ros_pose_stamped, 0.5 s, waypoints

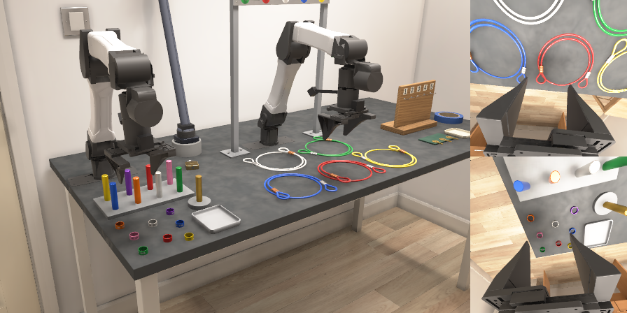R 397 -297 127, 4 3 -100, -7 100 3, 75. L 398 300 128, 4 0 -100, 1 100 0, 75. Camera 1300 -556 514, -81 47 -35, 50 87 0
right_pose: {position: {x: 0.3967, y: -0.2973, z: 0.1271}, orientation: {x: -0.035, y: 0.999, z: 0.015, w: 0.018}}
right_gripper: {position: 0.0750}
left_pose: {position: {x: 0.3981, y: 0.3001, z: 0.1280}, orientation: {x: 0.005, y: 1.000, z: 0.001, w: 0.019}}
left_gripper: {position: 0.0750}

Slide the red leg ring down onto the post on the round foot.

right_pose: {position: {x: 0.4123, y: -0.2953, z: 0.1173}, orientation: {x: -0.038, y: 0.999, z: 0.014, w: 0.021}}
right_gripper: {position: 0.0589}
